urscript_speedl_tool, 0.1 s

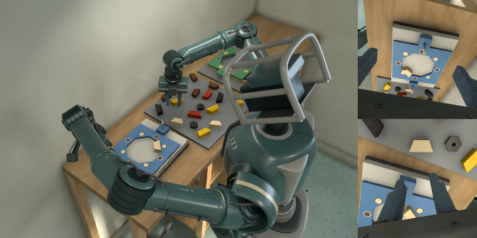R -19 984 1097, 0 100 -1, 100 0 -7, 35. L -238 883 747, 17 96 23, -80 0 60, 110. Base. Camera 1139, 0 70 71, 100 0 0

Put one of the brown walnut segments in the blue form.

speedl(in_tool([0.259, 0.071, 0.017, 0.00, -0.08, 0.43]), a=5) # right
rq_move(175) # right
speedl(in_tool([0.000, 0.000, 0.000, 0.00, 0.00, 0.00]), a=5) # left
rq_move(0) # left
set_base([0.000, 0.000, 0.00])
